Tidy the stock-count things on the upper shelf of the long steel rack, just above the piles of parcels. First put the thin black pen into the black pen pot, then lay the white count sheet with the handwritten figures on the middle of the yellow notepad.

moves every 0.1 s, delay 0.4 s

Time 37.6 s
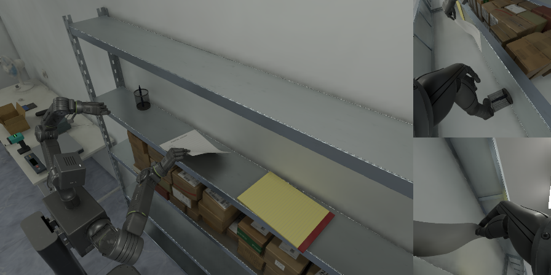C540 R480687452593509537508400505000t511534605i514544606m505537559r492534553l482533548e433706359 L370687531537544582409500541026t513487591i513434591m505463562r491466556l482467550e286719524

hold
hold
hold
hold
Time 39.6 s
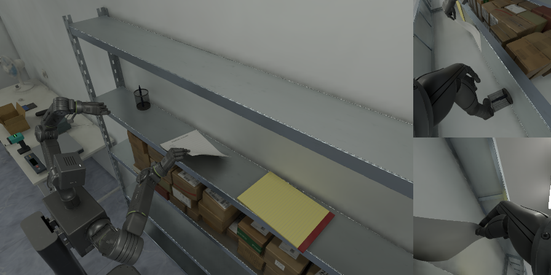C540 R480687452593509537508400505000t511534605i514544606m505537559r492534553l482533548e433706358 L370687531537544582409500541026t513487591i513434591m505463562r491466556l482467550e286719524

R548504454500501500500e514548473
R548504455e511546478
R547504455e508542482
R547504455e505535486
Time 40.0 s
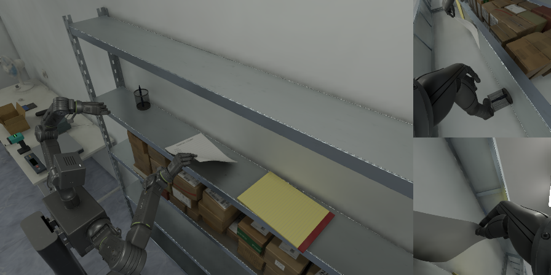C540 R491688441593509537508400505000t511534605i514544606m505537559r492534553l482533548e438719348 L370687531537544582409500541026t513487591i513434591m505463562r491466556l482467550e286719524

R547503455e502528488
R547503455e502522492
R547503454e502518495
R547504454500502500500e505517498
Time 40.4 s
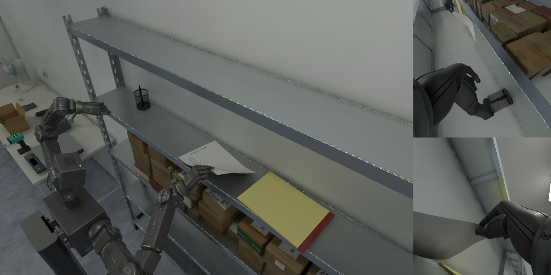C540 R508689426593509536508400505000t511534605i514544606m505537559r492534553l482533548e440734341 L371687531537544582409500541026t513487591i513434591m505463562r491466556l482467550e286719524

R547504455e509517502
R547504455e512517505
R546503455
R546502455
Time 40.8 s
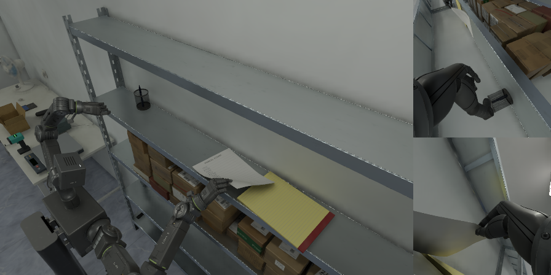C540 R525690410593509536508400505000t511534605i514544606m505537559r492534553l482533548e441741338 L371687531537544582409500541026t513487591i513434591m505463562r491466556l482467550e286719524

R545502457
R538504463
R530504469501501501500
R524503474
